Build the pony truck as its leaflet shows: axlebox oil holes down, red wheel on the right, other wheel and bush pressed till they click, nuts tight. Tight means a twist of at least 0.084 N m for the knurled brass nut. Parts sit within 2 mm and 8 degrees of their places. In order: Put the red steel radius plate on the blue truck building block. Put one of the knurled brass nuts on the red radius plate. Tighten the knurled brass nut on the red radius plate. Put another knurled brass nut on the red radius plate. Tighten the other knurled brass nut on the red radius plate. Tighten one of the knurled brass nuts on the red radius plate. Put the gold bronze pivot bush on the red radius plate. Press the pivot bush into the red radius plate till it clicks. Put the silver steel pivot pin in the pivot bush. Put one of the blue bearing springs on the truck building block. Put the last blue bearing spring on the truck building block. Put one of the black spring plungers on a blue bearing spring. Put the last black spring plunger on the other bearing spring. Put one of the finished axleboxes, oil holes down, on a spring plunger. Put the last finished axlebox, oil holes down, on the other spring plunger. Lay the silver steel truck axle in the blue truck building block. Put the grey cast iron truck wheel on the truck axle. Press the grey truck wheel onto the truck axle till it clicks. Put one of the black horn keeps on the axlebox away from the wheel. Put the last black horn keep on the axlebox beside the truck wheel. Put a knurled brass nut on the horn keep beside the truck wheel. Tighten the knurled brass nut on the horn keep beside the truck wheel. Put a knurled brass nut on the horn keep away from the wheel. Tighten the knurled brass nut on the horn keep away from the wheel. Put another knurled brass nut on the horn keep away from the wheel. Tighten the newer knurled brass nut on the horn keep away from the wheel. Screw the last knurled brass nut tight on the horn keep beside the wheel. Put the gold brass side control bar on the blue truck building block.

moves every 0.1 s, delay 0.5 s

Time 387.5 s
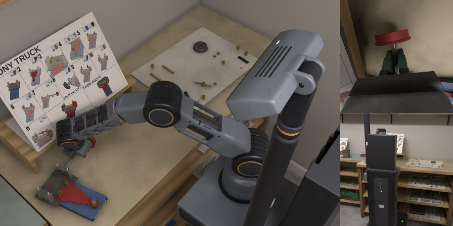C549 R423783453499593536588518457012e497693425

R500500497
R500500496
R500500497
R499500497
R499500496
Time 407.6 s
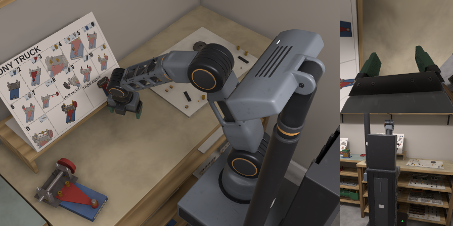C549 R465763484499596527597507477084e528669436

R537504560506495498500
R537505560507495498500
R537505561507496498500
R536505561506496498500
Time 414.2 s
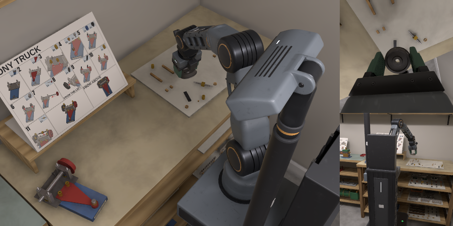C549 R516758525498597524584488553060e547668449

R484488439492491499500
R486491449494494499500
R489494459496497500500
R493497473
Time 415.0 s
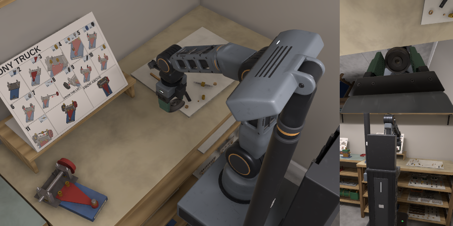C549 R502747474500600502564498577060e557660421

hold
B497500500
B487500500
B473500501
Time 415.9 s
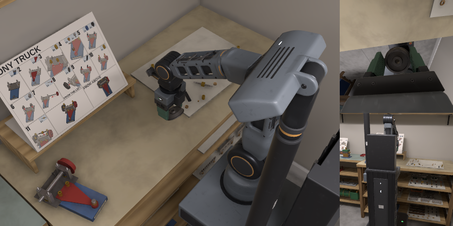C549 R502747467500600501564500577060e561660418

B440500501
B447500501
B456500501
B468500501
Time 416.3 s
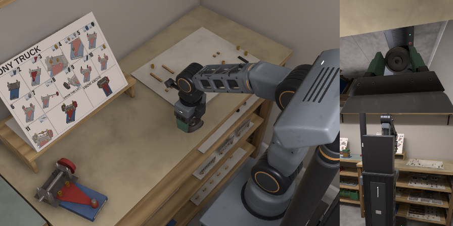C549 R520747452500600501563500578060e576660405

B482500500
B494500501
B500500506
B501500515
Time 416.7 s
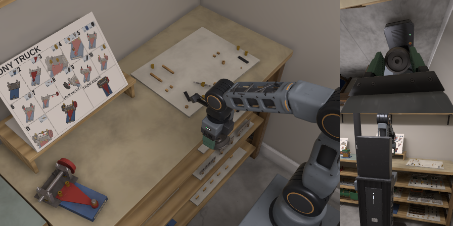C549 R538747436500600501563500578060e596660389

B501500524
B500500533
B500500540
R500499499 B500500547
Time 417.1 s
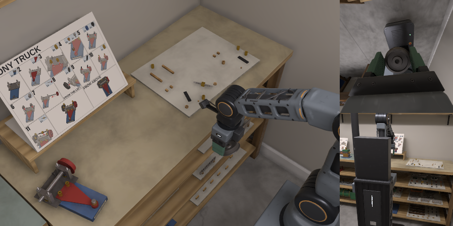C549 R543747432500600501562500578060e603660383

B501500553
B500500559
B500500565
B500500571
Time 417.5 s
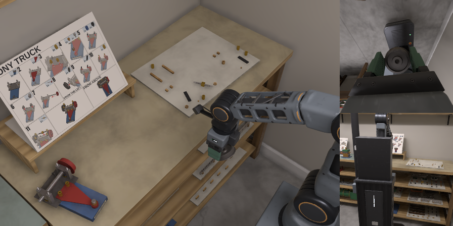C549 R539747427500600501556500583060e602660383

B500500575
B500500579
B500500582
R500499499 B500500585
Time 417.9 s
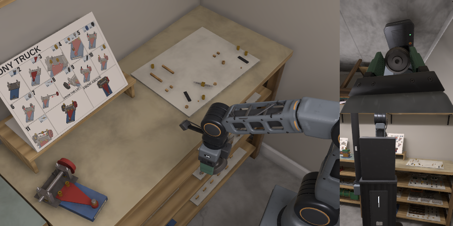C549 R531747413500600501542500591060e600660381

B500500586
B500500587
B500500587
B500500586
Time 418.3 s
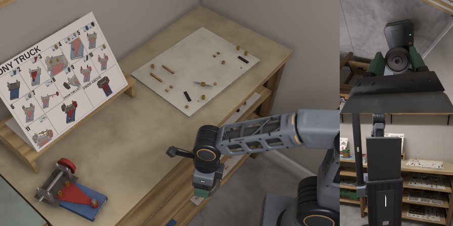C549 R525747397500600501524500597060e599660377

B500500584
B500500582
B500500579
B500500575
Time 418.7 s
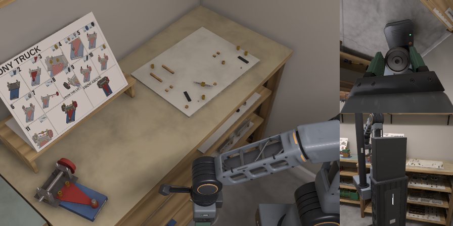C549 R522747370499600500496500600060e599660373

B500500570
B500500564
R500499501 B500500559
B500500552
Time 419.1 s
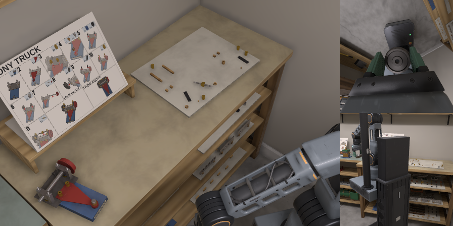C549 R525747348499600500472500596060e599660369

B500500545
B500500538
B500500531
B500500523
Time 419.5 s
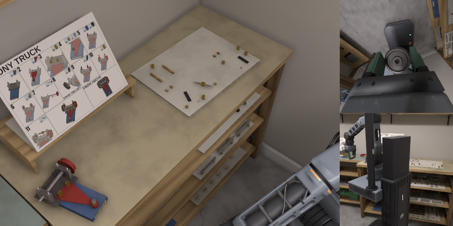C549 R531747332499600500456500590060e600660366

R499499501 B500500514
hold
B501500497
B504500490
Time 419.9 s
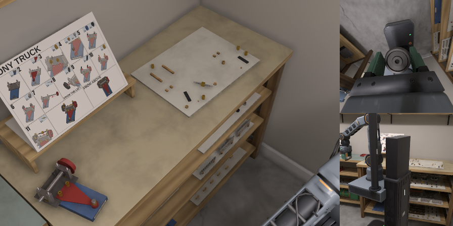C549 R538747320499600500443500582060e602660364

B507500481
B511500472
B514500464
R499499500 B517499458
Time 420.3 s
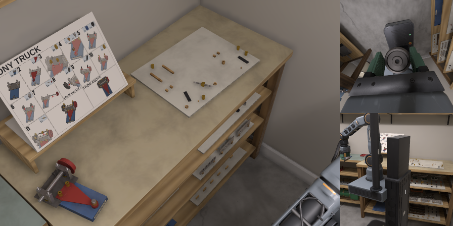C549 R540747318499600500440500580060e602660363

B520499451
R500499501500501500500 B523499445
B526499440
B528498434
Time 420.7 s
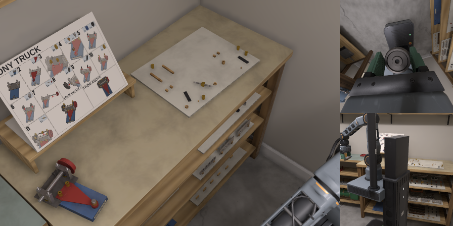C549 R534747321499600500445500583060e599660362

B530498428
B531498425
B533498422
R500499501 B535497418
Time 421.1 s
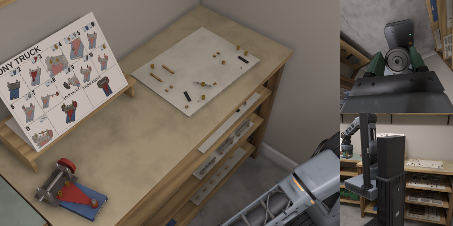C549 R520747328499600500458500591060e591660360

R499499501 B536497415
B536497414
B536497414
B536497414
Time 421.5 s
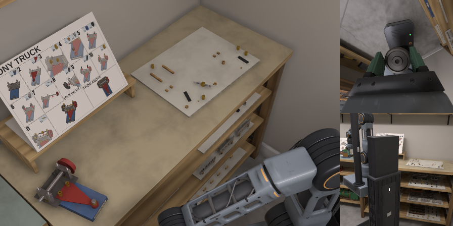C549 R502747343499600500478500598060e578660359

B536497415
B535497417
B534497419
B533497423
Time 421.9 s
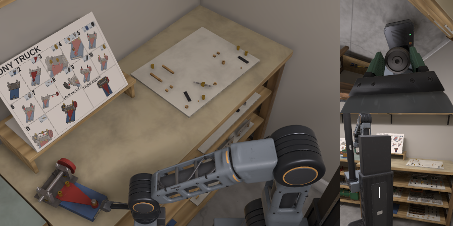C549 R484747365499600500503500600060e563660361

B532497426
B530498431
B527498437
B525498442
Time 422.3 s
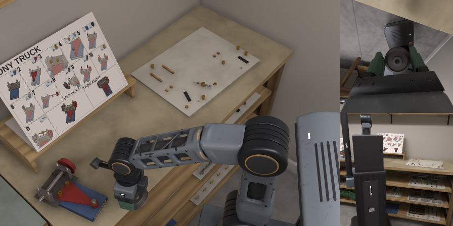C549 R473747390500600501528500596060e548660367

B523498446
B520498454
R500499499 B517499461
B513499468
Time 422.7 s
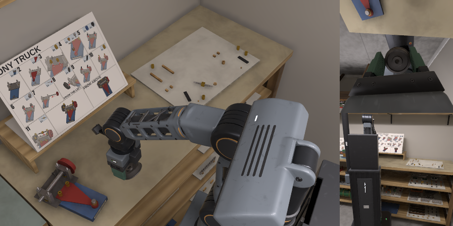C549 R469747414500600501548500588060e537660375

B510499474
B507499481
R500499499 B504499490
hold
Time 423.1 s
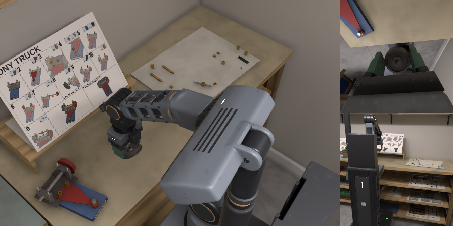C549 R469747431500600501561500580060e530660383

hold
hold
hold
R497497498 B500500500
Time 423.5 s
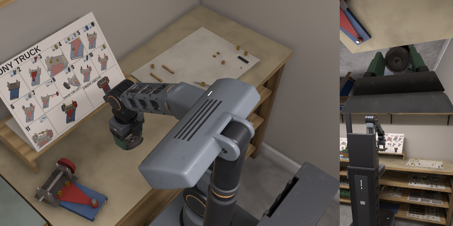C549 R470747438500600501566500575060e527660387

R492494495500499500500
R483492491502495499500
R474491486504489497500
R465492482506482496500
R458494478506477495500
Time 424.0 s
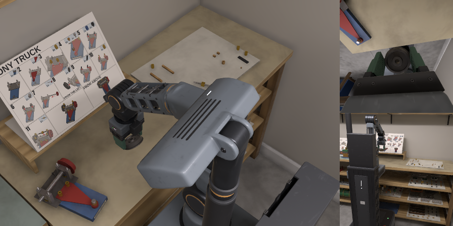C549 R469747438500600501566500575060e527660387

R454497475506474495500
R453499473505473494500
R454502472503473494500
R455504470502473493500
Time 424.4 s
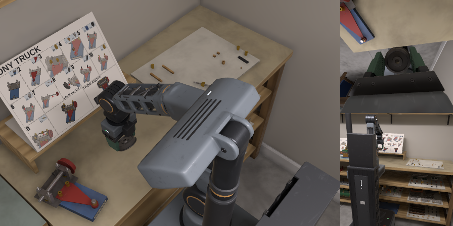C549 R463744434502600504560496580060e526660388

R455506469502472493500
R456508468502472493500
R459511467503473492500
R462513468505474490500
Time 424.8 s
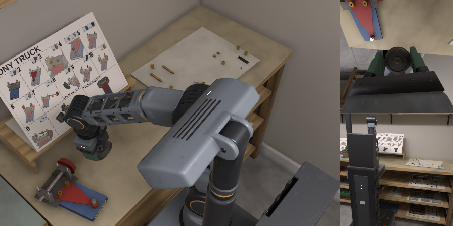C549 R444743424506599514527484595060e515661391

R464516469506475488500
R467518470507476487500
R470520473509478486500
R474521475511479484500
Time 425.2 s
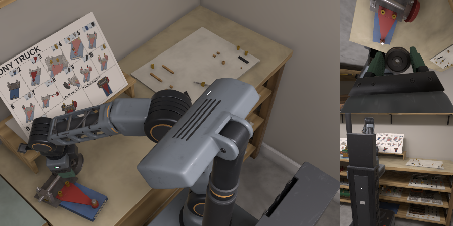C549 R425745411510597521486481597060e498666390

R478524480512481482500
R481527484512483482500
R485529490513485481500
R489530495513486480500
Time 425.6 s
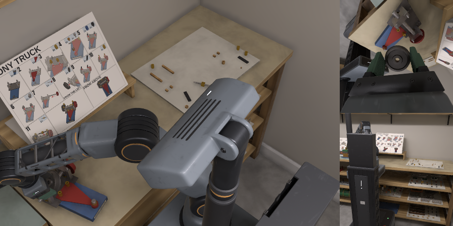C549 R409752398516593534448479583060e481676384

R493532502513488481500
R496532507511491484500
R499529510507495490500
R500525511504497495500
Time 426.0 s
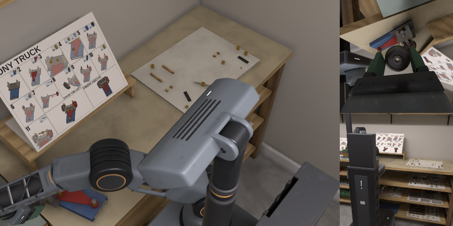C549 R399762389526580554423484561060e465693375

R501517510
R501510506
hold
R500500501
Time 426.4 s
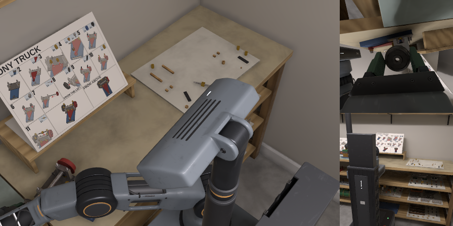C549 R396776389535560572411498545060e455714369

hold
hold
hold
R501499502
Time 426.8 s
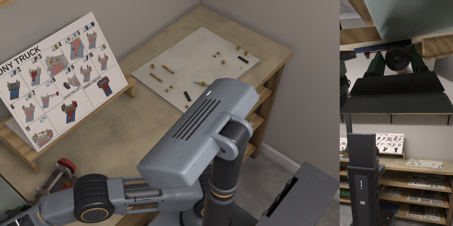C549 R396784393535556575410500543060e454720370

R501500504
R501500506
R502500508501501500500
R502499507
R501499505
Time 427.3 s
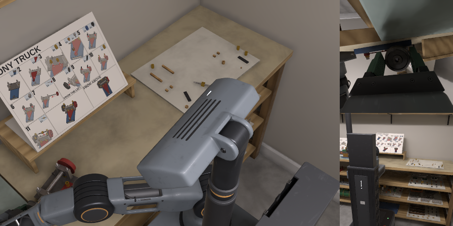C549 R396784393535557575410500543060e453720370

R500498503
R501499503
R501499503
R500499503
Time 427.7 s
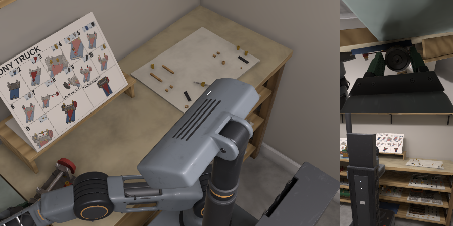C549 R396785396536556574410500544060e453719371

hold
R500498501
R502498500
hold
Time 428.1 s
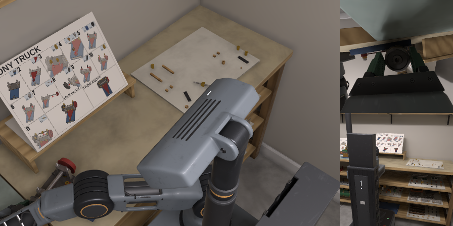C549 R397784397536556575410500544060e453718372

R502500500
hold
R501501501
R501501501
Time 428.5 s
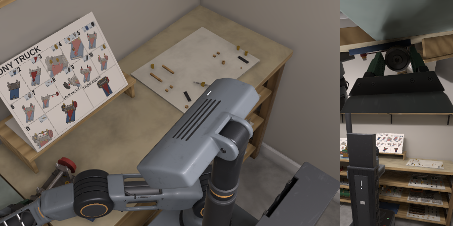C549 R396784398536556575410500544060e453718373

R500501501
R499500501
R499499502
R499498502
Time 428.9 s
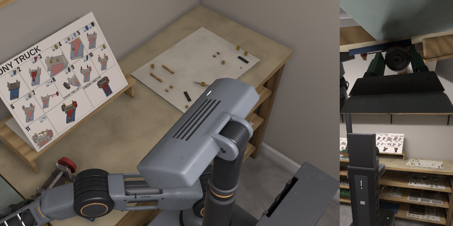C549 R397784398536556575410500543060e454717372

R500498501
R502498500
hold
hold
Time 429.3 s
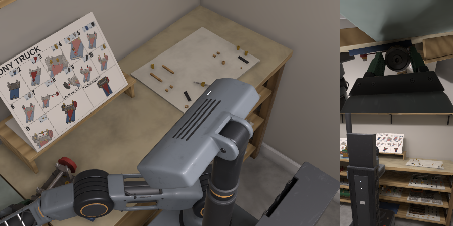C549 R397785398536556575410500544060e453718373

R500500500500500499500
hold
hold
hold
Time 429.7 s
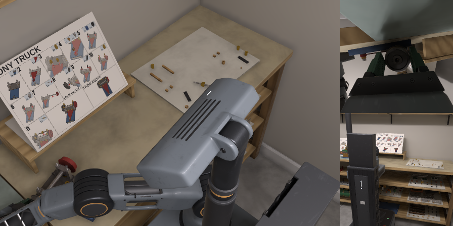C549 R397784398536556575410500544060e454718373

R501499501
R501500502
hold
R500500502
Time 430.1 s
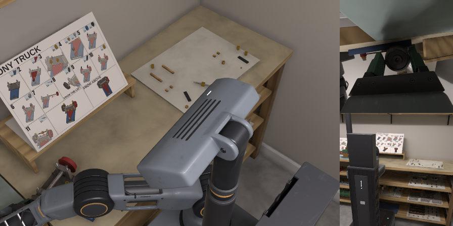C549 R397785398536556574410500544060e454718373

hold
R501499501
hold
R502499501
hold
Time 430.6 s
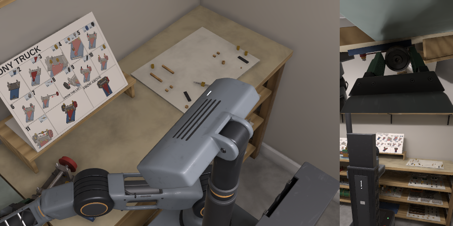C549 R397785399536556574410500544060e454718373

R502500501
R501501500
hold
R499500501
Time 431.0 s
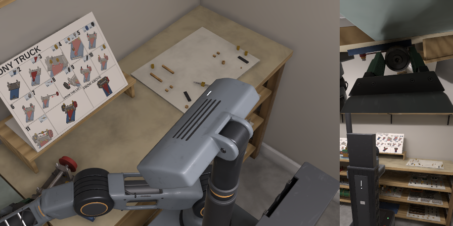C549 R397785399536556574410500543060e454717373

hold
R499499502
hold
R501498501
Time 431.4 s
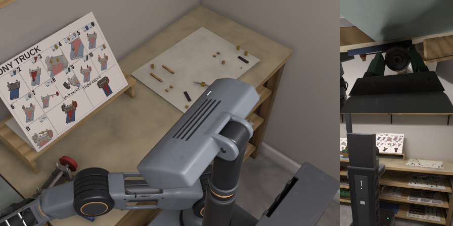C549 R398785399536556574410500543060e454717373

hold
hold
hold
hold
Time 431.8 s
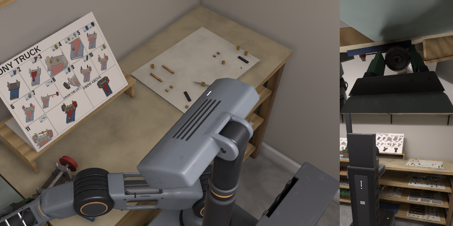C549 R397785399536556574410500544060e453718373

R501499499
R500498498
R499493496
R498486495
R499475497
R501468499500501501500
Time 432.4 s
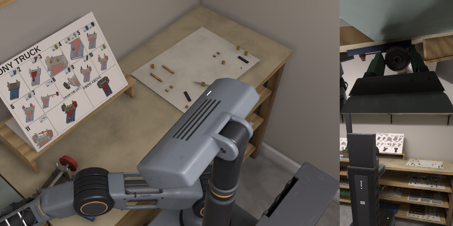C549 R397785399536556574410500543060e454717373

R505465502501503504500
R510468505503505507500
R515476508505510513500
R519484511506514518500
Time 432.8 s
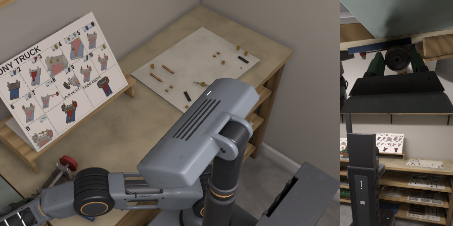C549 R397782398536556574410500543060e454716373

R521491512507516521500
R523494512507517522500
R523497513507518522500
R522498514507519522500
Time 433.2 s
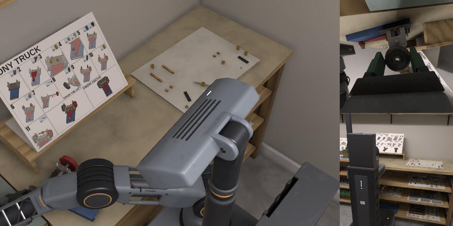C549 R399769399536557574412495547060e458706374

R521500514507519522500
R521500514507519521500
R521501515506519521500
R521502516506519521500
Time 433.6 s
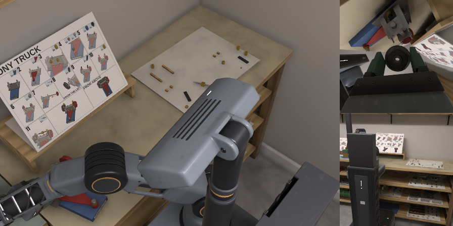C549 R408765403534561572430466563060e464694377

R521502516507520521500
R520502516507520521500
R520503516506520520500
R520504516506521520500
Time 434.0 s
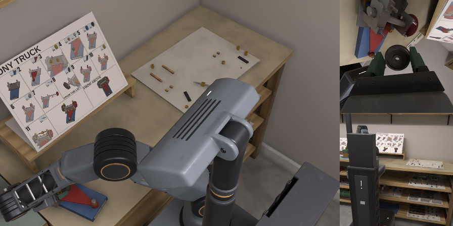C549 R417765409533564569464441573060e471685381

R519504517506521520500
R518505517506521520500
R518505517506521519500
R518505517506522519500
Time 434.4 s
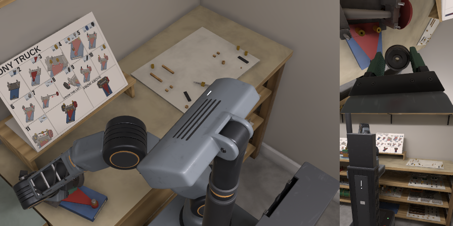C549 R426766416532568566506430571060e476679384

R518506517506522519500
R518506518505522519500
R517507518505522518500
R516507518505522518500
